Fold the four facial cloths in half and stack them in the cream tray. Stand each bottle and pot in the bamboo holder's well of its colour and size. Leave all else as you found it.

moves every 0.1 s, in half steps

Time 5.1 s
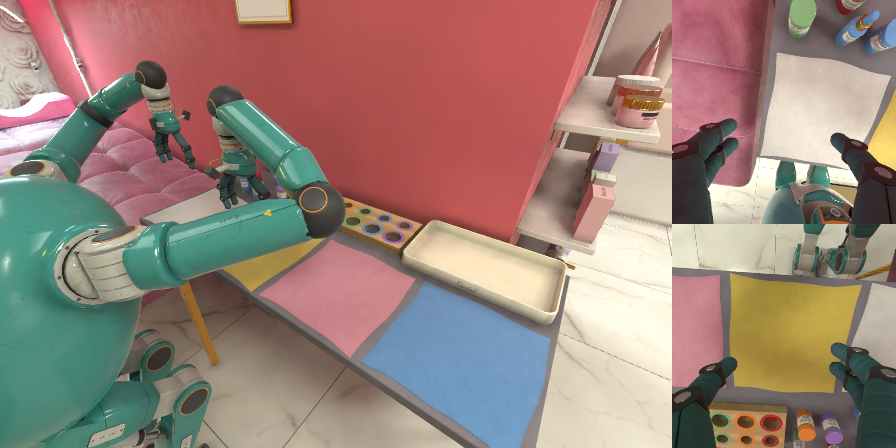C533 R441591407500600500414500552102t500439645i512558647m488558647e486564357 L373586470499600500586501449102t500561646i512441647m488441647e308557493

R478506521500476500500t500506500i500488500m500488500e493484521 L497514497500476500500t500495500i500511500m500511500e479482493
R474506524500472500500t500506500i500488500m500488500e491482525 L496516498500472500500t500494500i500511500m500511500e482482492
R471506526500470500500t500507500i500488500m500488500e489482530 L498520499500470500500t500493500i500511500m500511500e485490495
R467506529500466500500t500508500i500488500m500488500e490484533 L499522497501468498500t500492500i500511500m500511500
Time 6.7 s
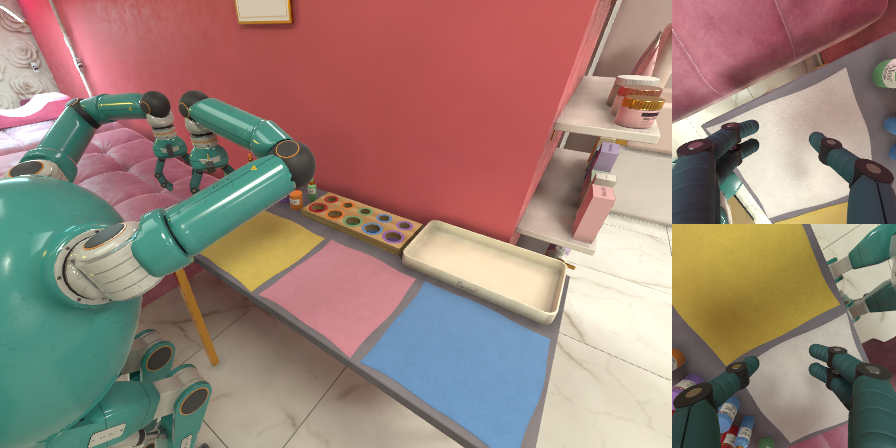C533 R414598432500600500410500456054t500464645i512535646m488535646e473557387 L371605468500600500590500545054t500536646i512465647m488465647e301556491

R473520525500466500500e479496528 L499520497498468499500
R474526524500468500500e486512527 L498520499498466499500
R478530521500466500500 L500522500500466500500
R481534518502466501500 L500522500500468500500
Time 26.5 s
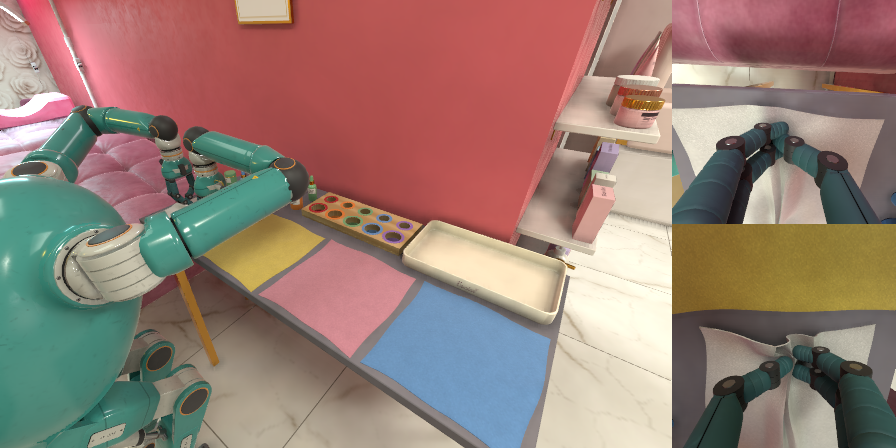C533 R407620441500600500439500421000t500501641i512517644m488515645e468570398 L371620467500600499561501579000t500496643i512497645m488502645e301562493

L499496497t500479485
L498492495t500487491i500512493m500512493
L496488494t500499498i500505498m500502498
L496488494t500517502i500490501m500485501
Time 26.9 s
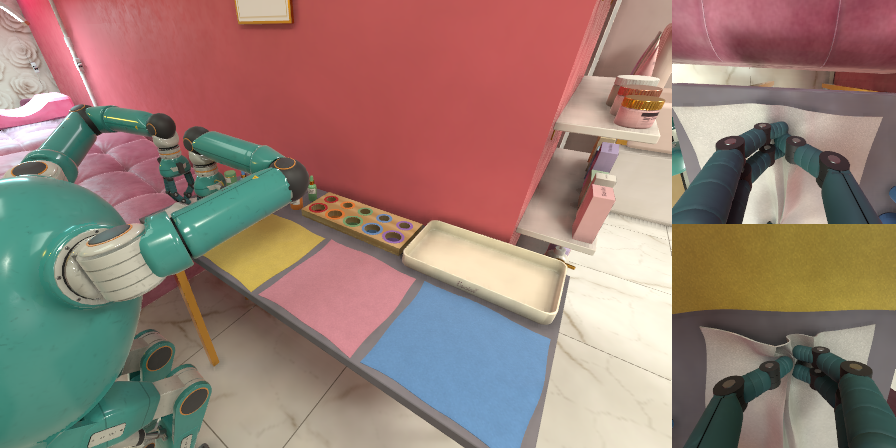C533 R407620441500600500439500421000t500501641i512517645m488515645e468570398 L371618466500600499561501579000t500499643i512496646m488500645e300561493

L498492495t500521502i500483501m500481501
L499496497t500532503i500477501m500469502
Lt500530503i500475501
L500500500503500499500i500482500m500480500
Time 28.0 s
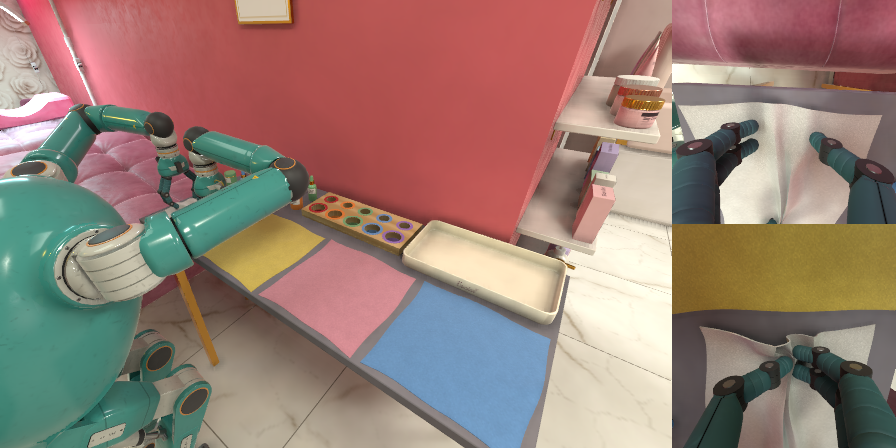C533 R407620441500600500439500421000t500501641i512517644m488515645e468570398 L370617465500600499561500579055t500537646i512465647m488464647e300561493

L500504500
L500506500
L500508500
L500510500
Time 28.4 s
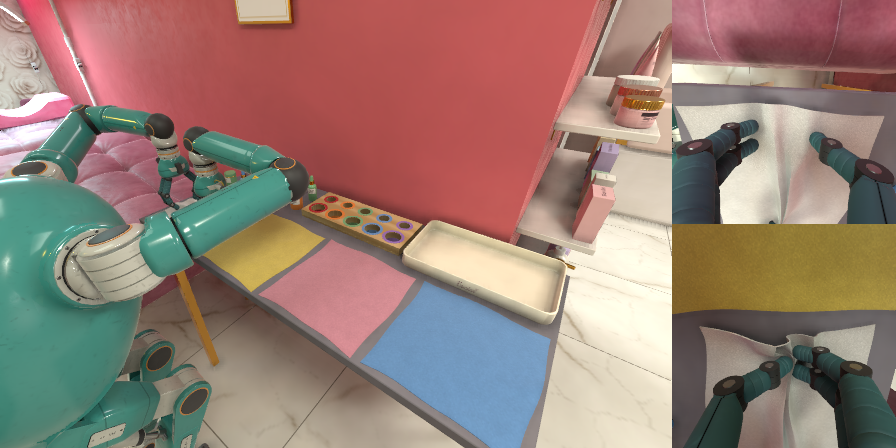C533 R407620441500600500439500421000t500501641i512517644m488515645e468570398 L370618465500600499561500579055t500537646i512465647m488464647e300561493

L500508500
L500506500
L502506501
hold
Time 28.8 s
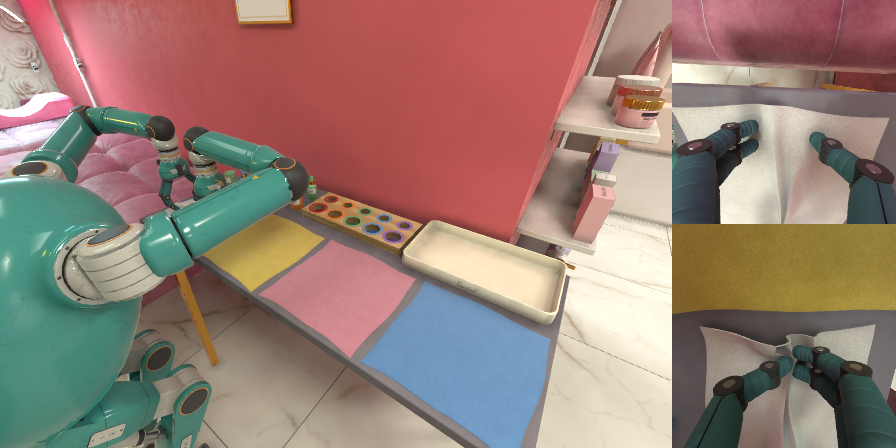C533 R407620441500600500439500421000t500501641i512517645m488515645e468570398 L370620465500600499561500579055t500537646i512465647m488464647e300562493

hold
L500502500
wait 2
L500502500499500502500t500496500i500504501m500504500
Lt500495500i500505500m500505500
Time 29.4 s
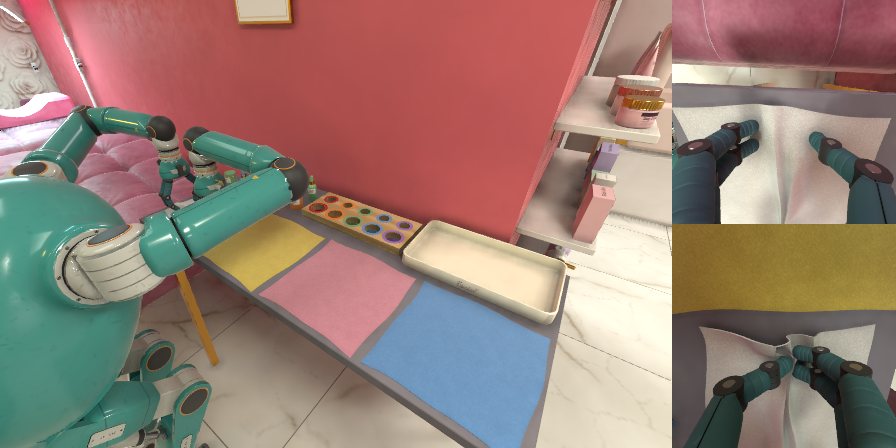C533 R407620441500600500439500421000t500501641i512517645m488515645e468570398 L370620465499600499561502579053t500536646i512465647m488466647e301562493

Lt500495500i500505500m500505500
Lt500495500i500505500m500505500
Lt500494500i500505500m500505500
Li500505500m500505500
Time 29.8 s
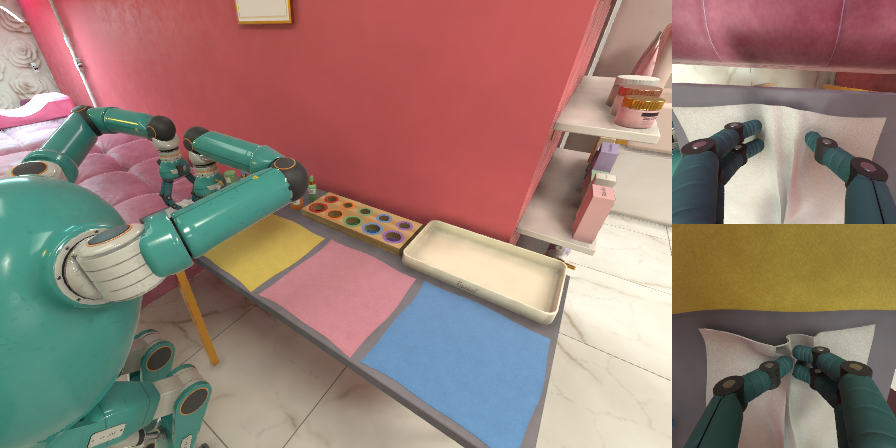C533 R407620441500600500439500421000t500501641i512517645m488515645e468570398 L370620465499600499561501579044t500531646i512468647m488471647e301562493

Lt500494500i500505500m500505500
Lt500494500i500505500m500505500
Lt500494500i500505500m500505500
Lt500493499i500506500m500505500
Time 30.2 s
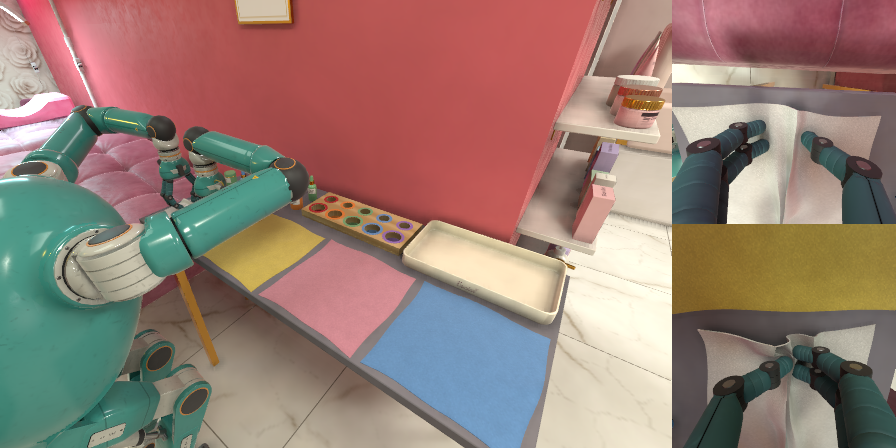C533 R407620441500600500439500421000t500501641i512517645m488515645e468570398 L370620465500600499561501579036t500527646i512472647m488477647e301562493

Lt500493499i500506500m500505500
Lt500493499i500506500m500505500
Lt500494500i500506500m500505500
Lt500495500i500506500m500505500
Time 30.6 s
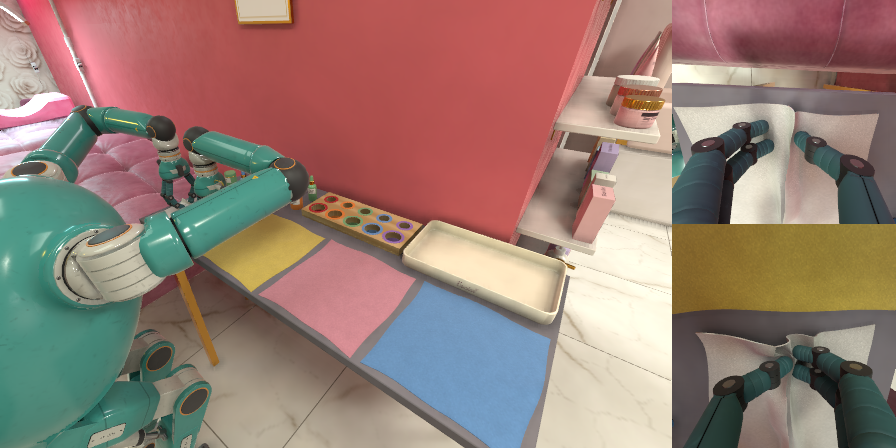C533 R407620441500600500439500421000t500501641i512517645m488515645e468570398 L370620465499600499561502579023t500519646i512476647m488483647e301562493

Lt500495500i500502499m500506500
Lt500495500m500506500
Lt500495500m500506500
Lt500495500i500501500m500506500
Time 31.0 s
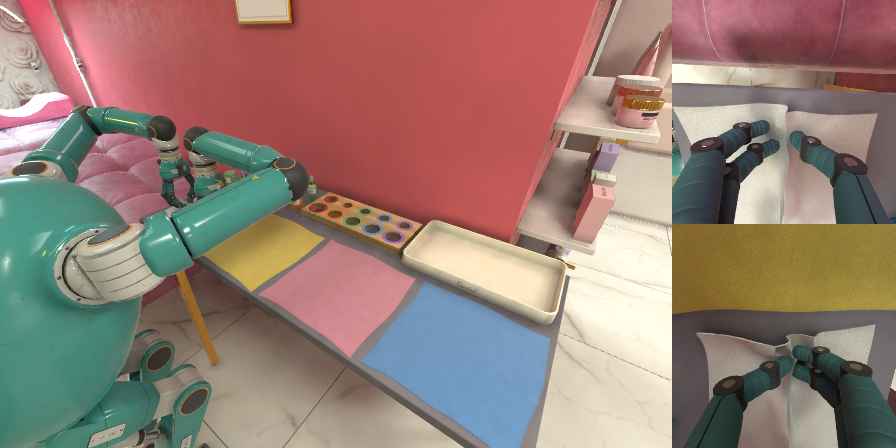C533 R407620441500600500439500421000t500501641i512517645m488515645e468570398 L370620465499600499561501579014t500514646i512477647m488489647e301562493

Lt500494500m500506500
Lt500494499m500506499
Lt500499499m500507499
Lm500506500
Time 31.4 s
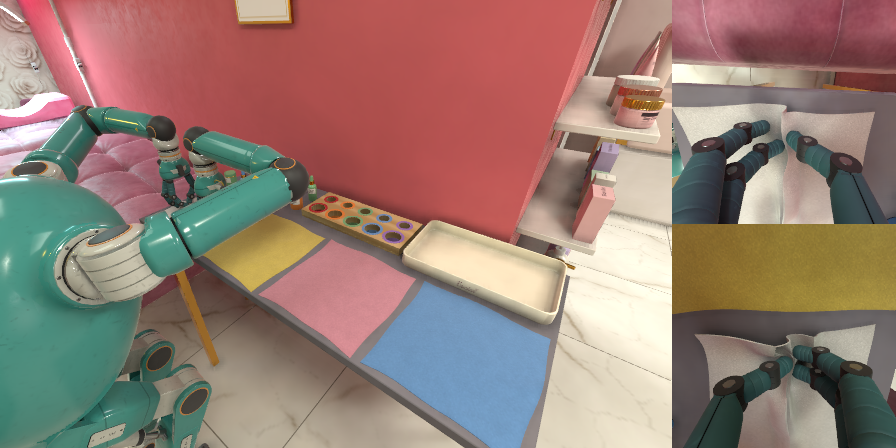C533 R407620441500600500439500421000t500501641i512517645m488515645e468570398 L370620465500600499561501579008t500511646i512477647m488494647e301562493

L500502500m500506500
Lt500489496i500508498m500508496
Lt500478489i500517494m500515491
Lt500471483i500523491m500521486
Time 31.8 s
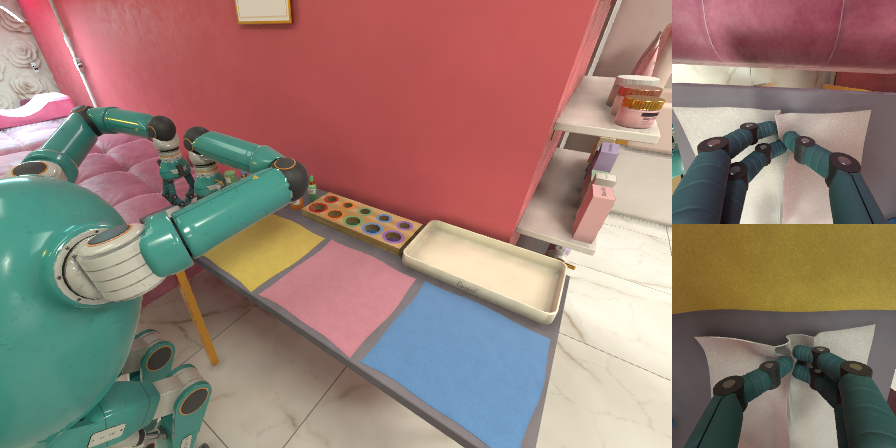C533 R407620441500600500439500421000t500501641i512517645m488515645e468570398 L370620465499600499561501579000t500506644i512488643m488496646e301562493

hold
Li500510496m500522488
Lt500477486
hold
Li500510496m500523488
hold
hold
Lt500477485
Li500511495
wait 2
L500500500t500479487i500509496m500521488
L500498500t500491495i500504500m500509495
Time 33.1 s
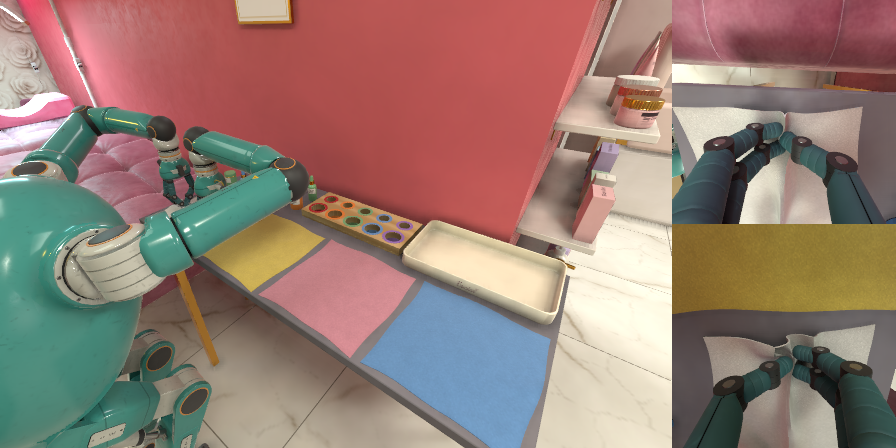C533 R407620441500600500439500421000t500501641i512517645m488515645e468570398 L370620465499600499561501579000t500504643i512491643m488496646e301562493

L498494499t500507501i500496503m500494499
L497492497t500510502i500496503m500491500
L496492494t500517503i500490503m500485500
L496494494t500509502i500496502m500492501
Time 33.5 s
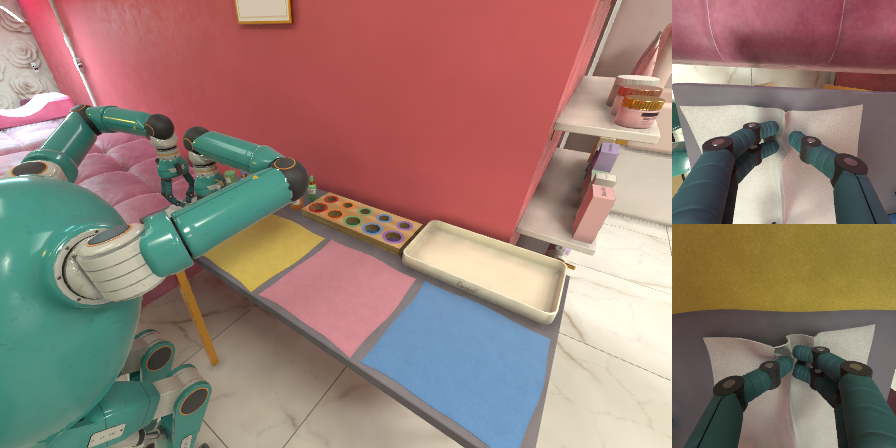C533 R407620441500600500439500421000t500501641i512517645m488515645e468570398 L370618465499600499561501579010t500514645i512486646m488487646e300561493

L495496496t500509500i500492500m500491500
L495498496t500503500i500496500m500496500
L496498494t500506500i500493500m500494500
L496500494m500495500
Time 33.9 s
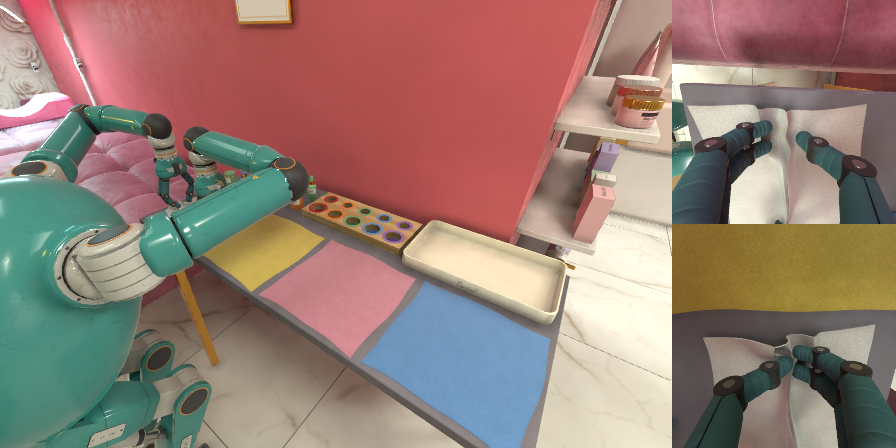C533 R407620441500600500439500421000t500501641i512517645m488515645e468570398 L369618463499600499561501579027t500523646i512478647m488479646e300561493

L495500496m500495500
L497500497m500498500
hold
L499502497
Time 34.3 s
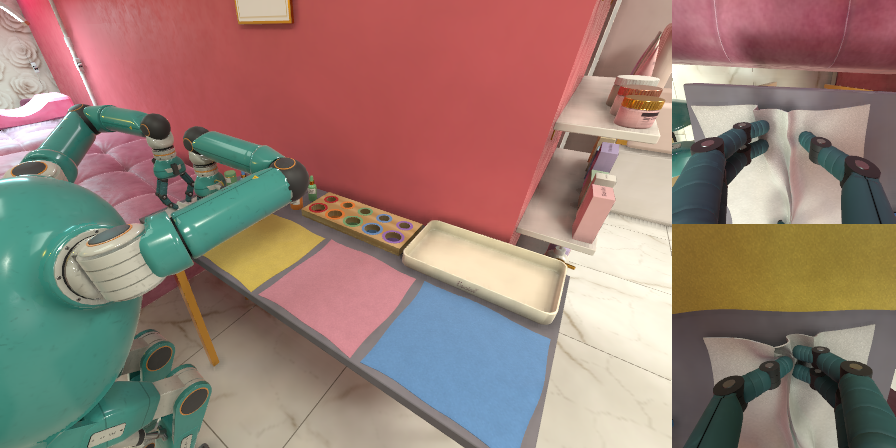C533 R407620441500600500439500421000t500501641i512517645m488515645e468570398 L368618463499600499561501579032t500525646i512476647m488476646e300561492

hold
hold
hold
L501506503
L501510503
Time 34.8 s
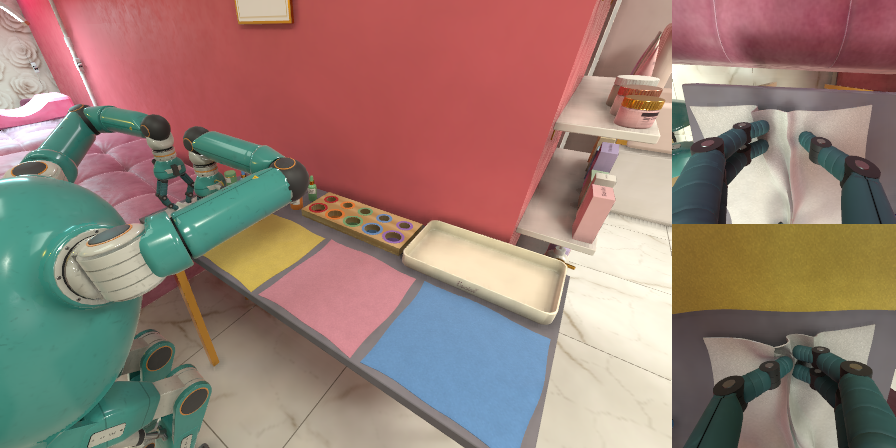C533 R407620441500600500439500421000t500501641i512517645m488515645e468570398 L368618463499600499561501579032t500525646i512476647m488476646e300561492

L501510503
L503510503
L505506504
Ri500482493 L506504507
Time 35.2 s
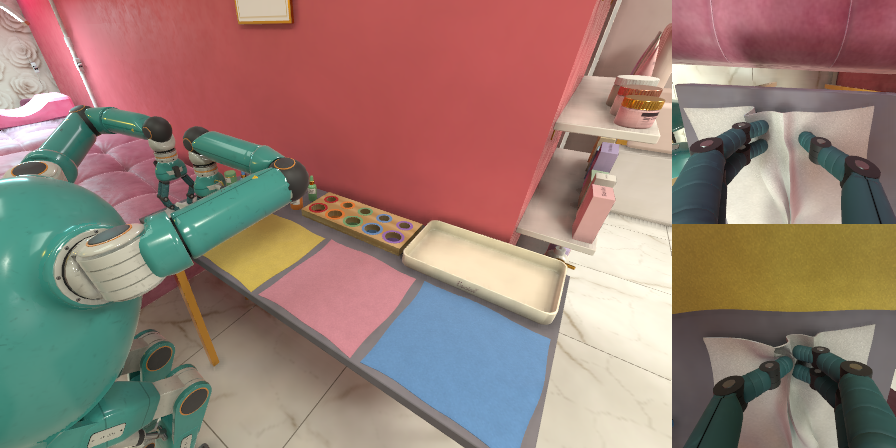C533 R407620441500600500439500421000t500501641i512517645m488515645e468570398 L369620463499600499561502579033t500525646i512475647m488475646e300562493

L509504510m500501500
L511504514501500498500t500501500i500502500m500503500
L511504514i500504499
L511504514i500508499m500501500
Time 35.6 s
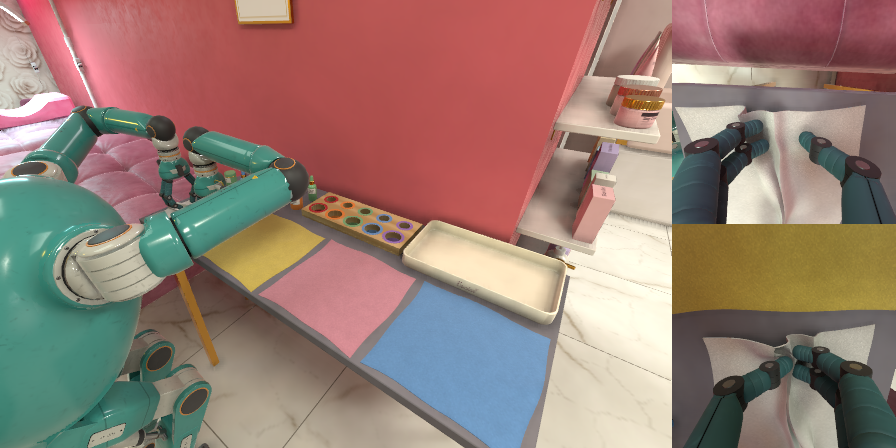C533 R407620441500600500439500421000t500501641i512517645m488515645e468570398 L370620465499600498561502579035t500525646i512470647m488477646e301562493

L511504516t500496499i500505499m500502500
L509504515t500491498i500508498m500505499
L508504512t500488496i500511497m500508498
L509504510t500491497i500510498
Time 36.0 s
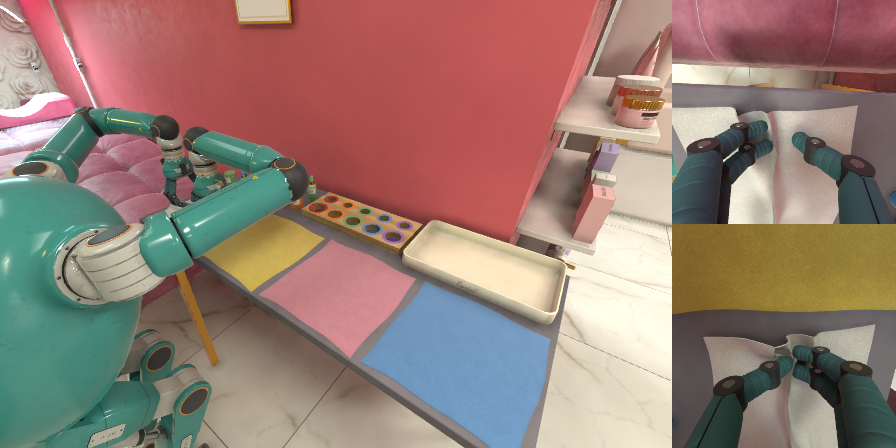C533 R407620441500600500439500421000t500501641i512517645m488515645e468570398 L372620468500600499561501579019t500515643i512476645m488482645e302563493

L506500507t500508502i500502501m500495501
L505498504
L503494503
L501488503i500500501
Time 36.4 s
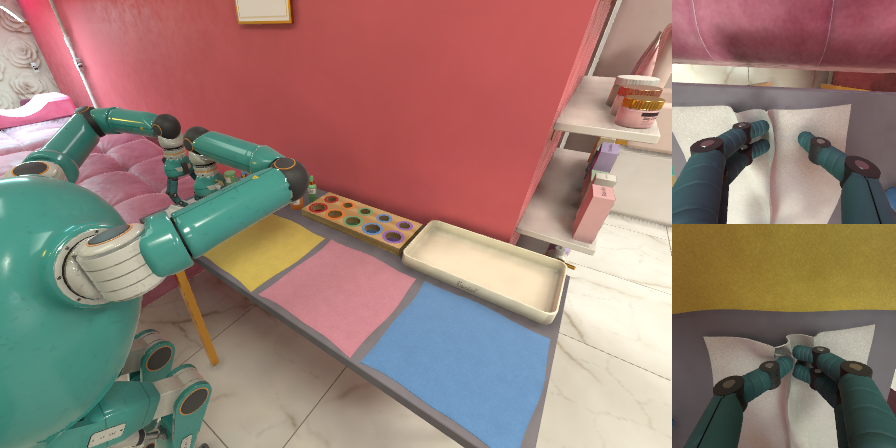C533 R407620441500600500439500421000t500501641i512517645m488515645e468570398 L373619469500600499561501579031t500524645i512476647m488477646e302563493

L498484499
L497484497e497488497
L496488494i500500499e497488497
L494492493e495492498
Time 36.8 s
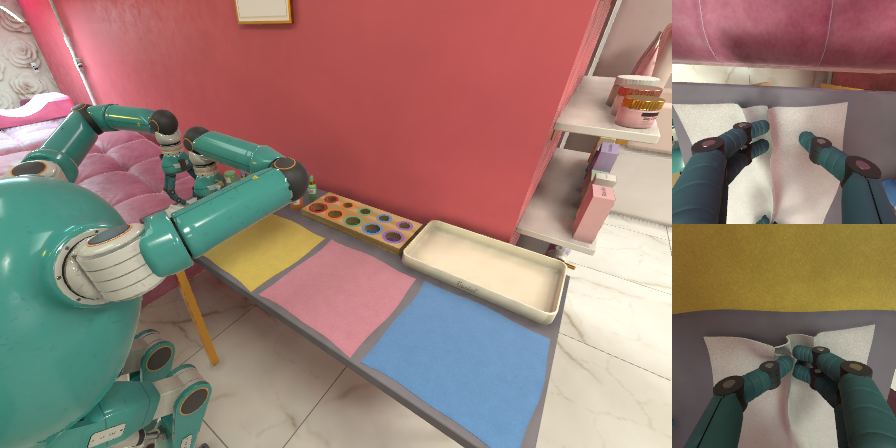C533 R407620441500600500439500421000t500501641i512517645m488515645e468570398 L372616468500600499561501579032t500525645i512476647m488476646e301561493

L495496496
hold
hold
L496500494497500503500
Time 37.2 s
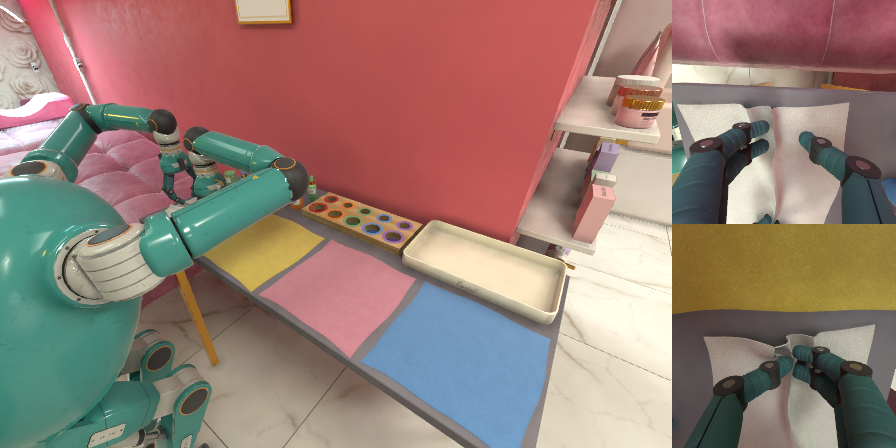C533 R407620441500600500439500421000t500501641i512517645m488515645e468570398 L372616467500600499561501579032t500525645i512476646m488476646e301560493

L492502488490498507500
L491506485487498510500
L491508485487500510500
L490510487490500509500
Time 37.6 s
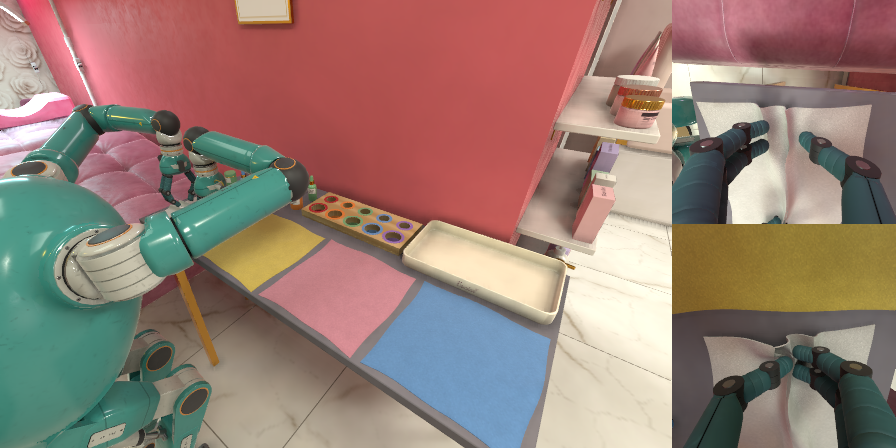C533 R407620441500600500439500421000t500501641i512517645m488515645e468570398 L370617464494599491560511579032t500525645i512476646m488476646e302561493

L492514492492500508500
L495516496494500504500
L499514497t500502500i500498500m500498500
L500508500500500500500
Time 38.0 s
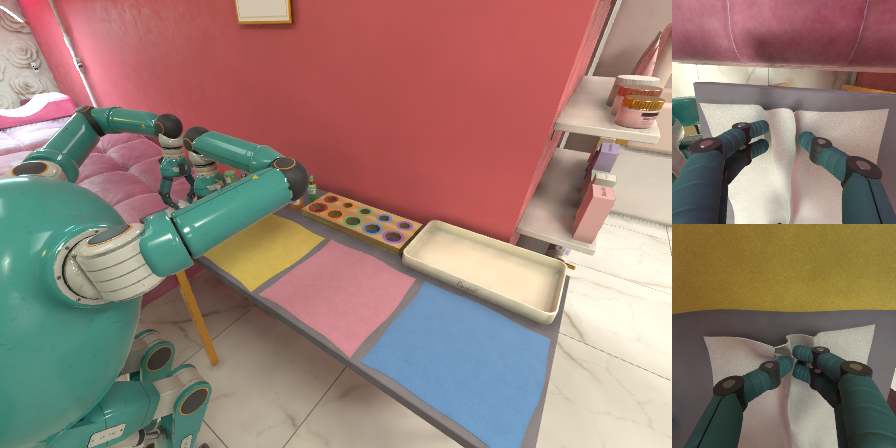C533 R407620441500600500439500421000t500501641i512517645m488515645e468570398 L369619463491599487560516579032t500525645i512475646m488475647e302562493

L501508503t500505500i500496500m500496500
L503506503502500501500t500506501
L503506503503500499500t500509501i500496500m500496500
L504504506t500511502i500497500m500497500
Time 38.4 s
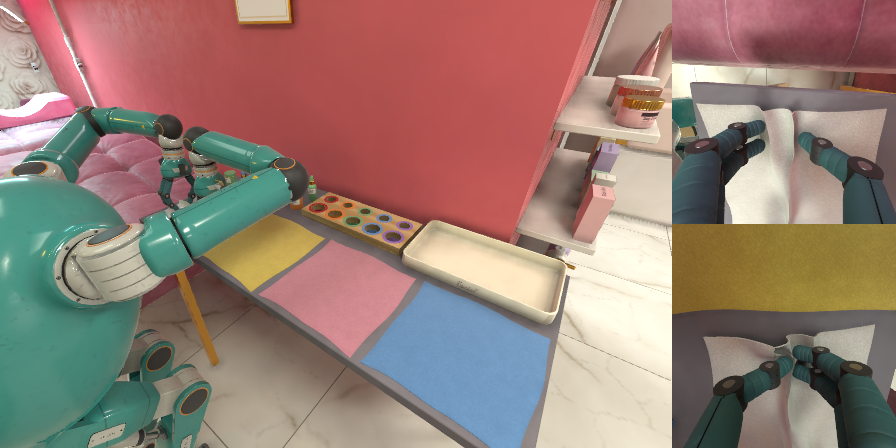C533 R407620441500600500439500421000t500501641i512517645m488515645e468570398 L369619463491599488560514579035t500524644i512472646m488472647e303562493

L504504506t500514502i500497500m500497500
L504504506501500498500t500516502i500496500m500496500
L506504507t500517502
L506504507503500499500t500518501i500496500m500496500
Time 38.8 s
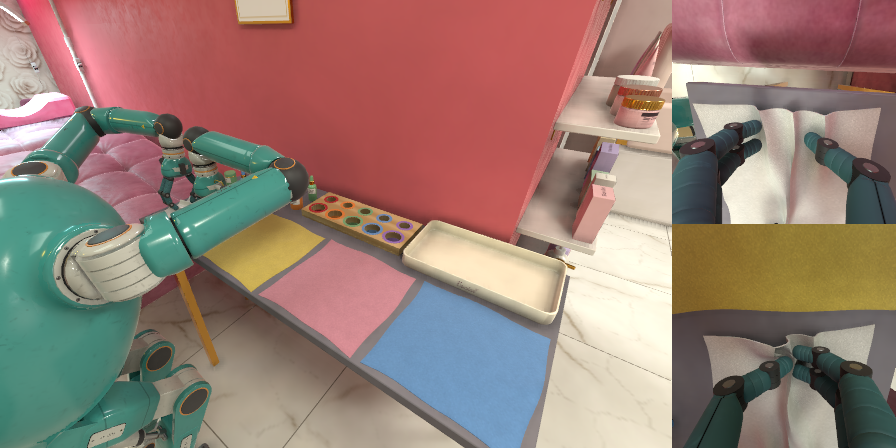C533 R407620441500600500439500421000t500501641i512517645m488515645e468570398 L370619464493599489560513579047t500532644i512467646m488468647e303562493

L506506507t500518501i500496500m500496500
L505506509t500519501i500496500m500496500
L505506509501500498500t500518500i500495500m500495500
Lt500516500
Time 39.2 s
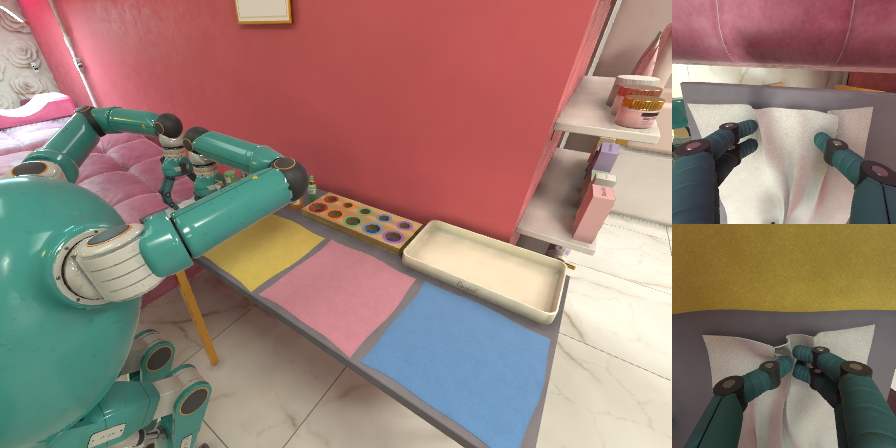C533 R407620441500600500439500421000t500501641i512517645m488515645e468570398 L370619465494599491561511579061t500542645i512463646m488463647e303562493

L504508506
L504508506503500499500t500511501
L504508506506500496500t500510501
L502508505506500496500t500509501
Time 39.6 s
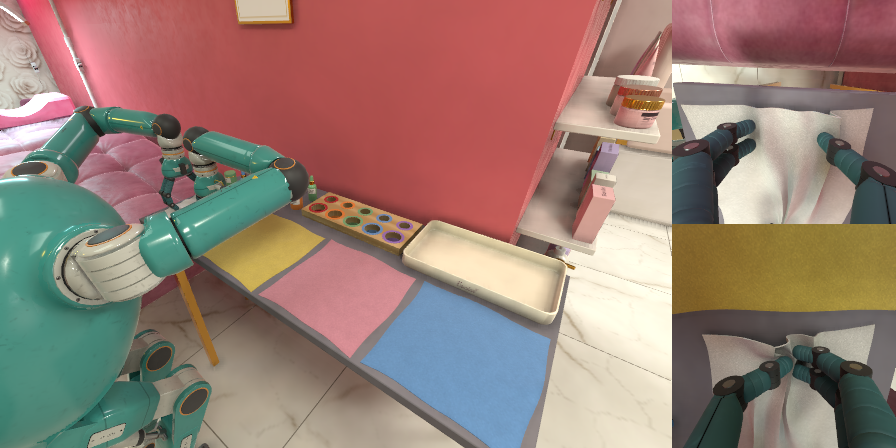C533 R407620441500600500439500421000t500501641i512517645m488515645e468570398 L371619465496600494561507579067t500545645i512461646m488461647e302562493

L503510503506498496500t500507500
L501508503t500505500
L501506503500500500500
Lt500504500
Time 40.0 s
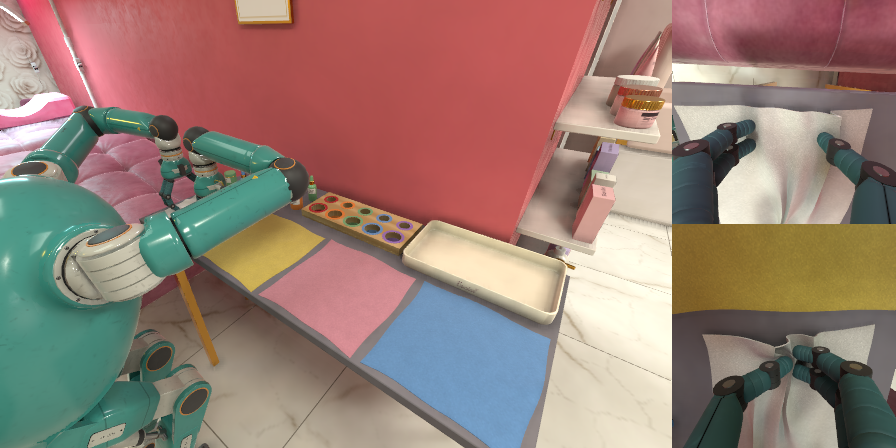C533 R407620441500600500439500421000t500501641i512517645m488515645e468570398 L371620466498600497561503579067t500545645i512461646m488461647e302562493

Lt500503500i500503500m500503500
Lt500486499i500513498m500513498
Lt500473495i500522496m500522496
L500506500500500500500t500467492i500524494m500525494
